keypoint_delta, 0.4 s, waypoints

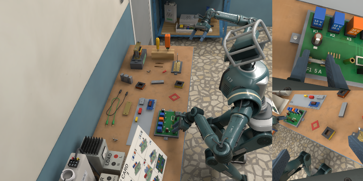R 320 1055 1663, -55 61 -57, -47 34 82, 110. L 97 1315 1068, -63 77 13, 21 0 98, 31. Base. Camera 1357, -7 67 74, 99 11 0

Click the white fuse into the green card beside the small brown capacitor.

R497500500501500500501500500 L499500500505502514499502485 B500500500
